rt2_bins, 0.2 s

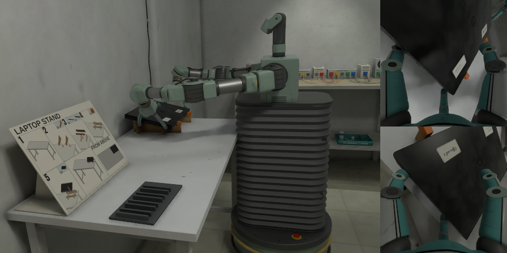R 650 -170 849, 0 65 -76, 82 43 37, 142, tips 0 -81 147, 71 41 146, -70 40 147. L 643 170 841, 1 -71 -70, -9 -70 71, 142, tips 0 82 147, 72 -39 147, -73 -41 146. Base. Camera 23 1706 1245, 26 -93 -27, -97 -26 -5

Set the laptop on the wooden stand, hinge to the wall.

0 129 125 123 126 130 125 21 128 128 128 128 128 128 128 128 128 128 131 122 131 129 130 18 128 128 128 127 127 128 128 128 128 128 128 128
